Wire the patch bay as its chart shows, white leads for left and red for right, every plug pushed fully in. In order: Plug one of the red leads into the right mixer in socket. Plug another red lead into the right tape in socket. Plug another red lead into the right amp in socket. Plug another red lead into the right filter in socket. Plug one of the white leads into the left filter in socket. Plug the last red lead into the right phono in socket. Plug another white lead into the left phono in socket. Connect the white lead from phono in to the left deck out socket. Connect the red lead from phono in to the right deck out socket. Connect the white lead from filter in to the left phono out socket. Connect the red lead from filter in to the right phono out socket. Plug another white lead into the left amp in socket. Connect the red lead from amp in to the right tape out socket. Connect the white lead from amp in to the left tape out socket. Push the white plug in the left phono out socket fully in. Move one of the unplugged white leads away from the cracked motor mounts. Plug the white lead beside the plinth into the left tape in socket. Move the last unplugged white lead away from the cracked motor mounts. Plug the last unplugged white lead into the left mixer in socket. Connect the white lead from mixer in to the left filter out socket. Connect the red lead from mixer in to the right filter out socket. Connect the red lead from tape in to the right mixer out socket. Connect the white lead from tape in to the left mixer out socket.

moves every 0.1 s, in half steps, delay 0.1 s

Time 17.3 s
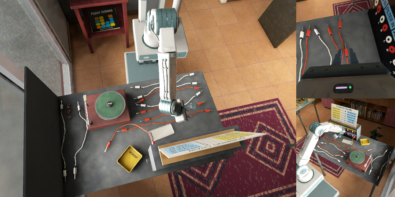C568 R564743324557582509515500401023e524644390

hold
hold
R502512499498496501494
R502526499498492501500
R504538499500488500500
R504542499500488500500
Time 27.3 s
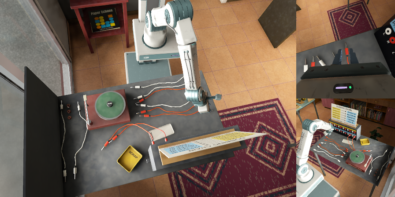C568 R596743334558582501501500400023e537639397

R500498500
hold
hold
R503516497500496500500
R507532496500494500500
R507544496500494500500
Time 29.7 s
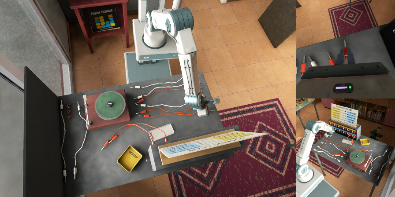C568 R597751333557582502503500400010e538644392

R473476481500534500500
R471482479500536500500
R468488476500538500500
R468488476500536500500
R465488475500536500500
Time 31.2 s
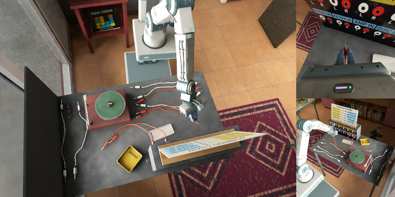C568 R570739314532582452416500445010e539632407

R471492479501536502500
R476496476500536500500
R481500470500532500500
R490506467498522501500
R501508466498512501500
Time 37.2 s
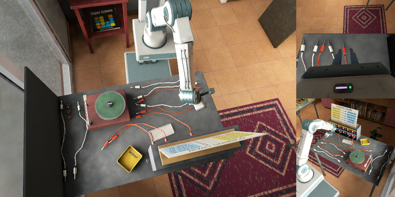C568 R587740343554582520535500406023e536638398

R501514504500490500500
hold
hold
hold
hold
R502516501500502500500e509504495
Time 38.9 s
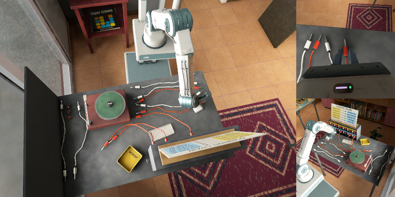C568 R588754345553582523541500409023e538645391

hold
hold
hold
hold
R502488499501506502500
R501472498501514502500
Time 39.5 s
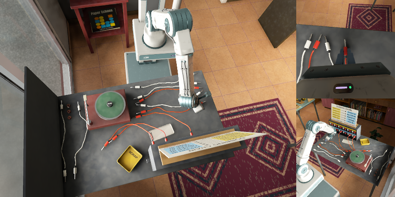C568 R588754344553582523539500408011e538644391

R500464492500524500500
R495470485500532500500
R494480481500536500500
R496486478500538500500
R495488476500538500500
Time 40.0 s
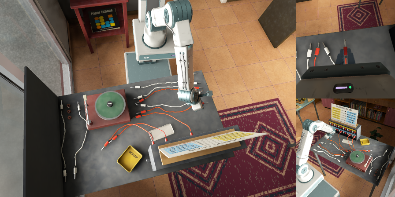C568 R587747341556582509515500401011e536639397

R493490477500538500500
R495488474500538500500
R494490473500538500500e507488517
R493490471500536500500e509488516
R494490473500536500500e507490517
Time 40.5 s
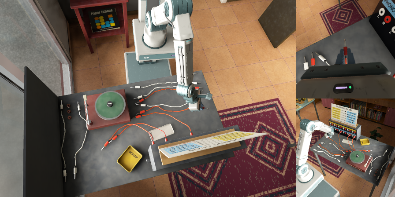C568 R586744334556582489480500402011e536635401

R492488471500538500500
R493488471500538500500
R493488471498538501500
R492490473500538500500
R493490475500538500500
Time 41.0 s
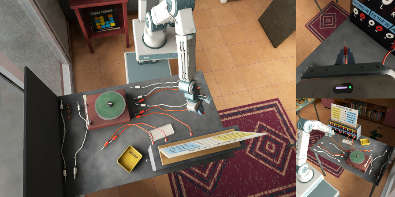C568 R584741326549582470448500415011e538633405

R492488473500538500500
R493488477500536500500
R491490478500536500500
R492492479501538502500
R492492479501538502500
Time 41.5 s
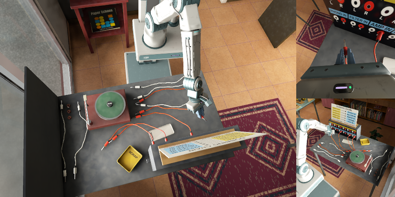C568 R581739320536582455422500438010e543631409

R494494481500538500500
R493496477500538500500
R497498474500536500500
R500500471500534500500
R501506466500526500500
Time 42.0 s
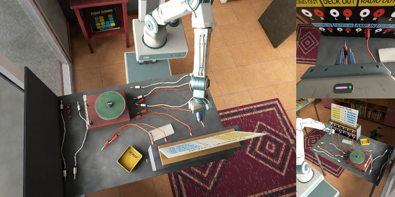C568 R580737313517582445405500470010e561635414

R505508467500516500500
R504506478
hold
R498500501
hold
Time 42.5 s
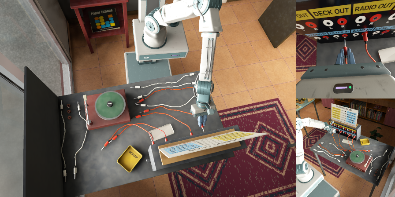C568 R581738308513582444403500477010e567640413

hold
hold
R502500487
R505500476
R506500471
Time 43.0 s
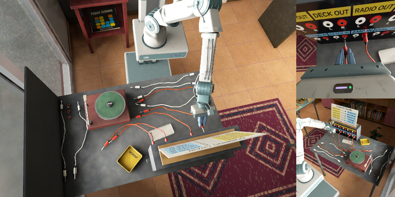C568 R581738307513582444403500477010e567640412

R504498478
R504498486
hold
R500500500
hold
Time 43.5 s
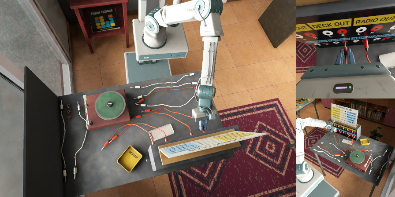C568 R582738303513582444403500477010e569643410

hold
R504500491e512510497
R505500482
R507500475
R507500473
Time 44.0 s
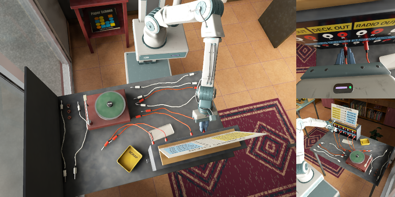C568 R582738301513582444403500477010e571644409

R508500471
R509502468
R507500475
hold
hold
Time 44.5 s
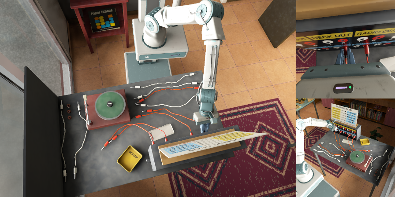C568 R583738298513583445403500477010e572647407

R504500491
R502500499498498501510
R501500502498498501509
hold
hold
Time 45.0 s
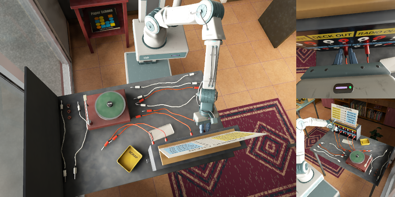C568 R583738298513582445403500476019e571646407

R499496502
R498482513499496498500
R495466526499488498504
R496468535500476500500
R499480538500466500500
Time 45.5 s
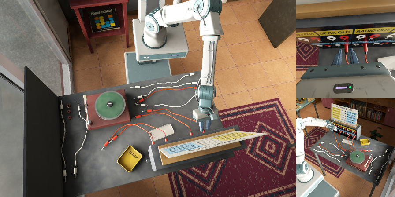C568 R582734302517582445404500471023e568642409

R501492537500462500500
R502496537500460500500
R504502536500460500500e450482494
R504506536500460500500e458488493
R504508536500460500500e462492492
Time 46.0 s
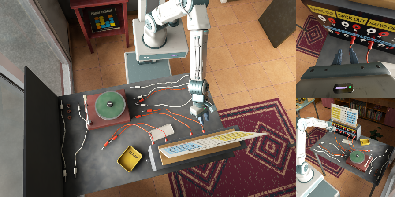C568 R583733312535582454420500439023e552634410

R503508539500460500500e464494492
R503508539500460500500e471496492
R504508541500460500500e476498495
R504508543500460500500e479498494
R502506543500460500500e482498495
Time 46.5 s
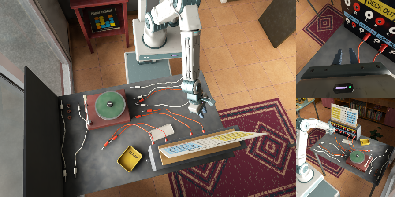C568 R584735322549582470448499415023e543632408

R500506544500460500500e486500494
R500506544502460499500e488502495
R503506545502460499500e490502495
R503506545500462500500e492502494
R503506545500462500500e494502495
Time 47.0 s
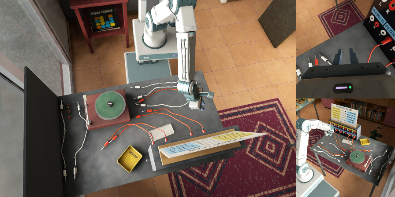C568 R585737334556582490482500402023e539632407

R501506546500460500500e496502495
R500506544500460500500
R500506544500460500500
R500506544500462500500
R500506544500462500500
